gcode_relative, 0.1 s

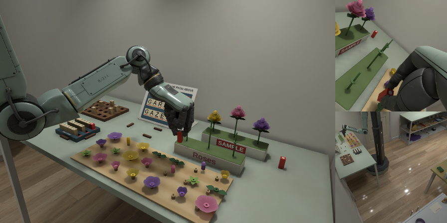R 546 64 118, 8 -7 -99, 77 -63 10, 2, tips 20 41 148, 22 71 150, 8 54 76, -13 52 67. Camera 351 -544 445, 22 90 -38, 97 -23 3

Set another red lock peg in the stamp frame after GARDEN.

G91 G1 X-19.8 Y17.8 Z0.1 A-0.2 B0.4 C3.6 S0.0
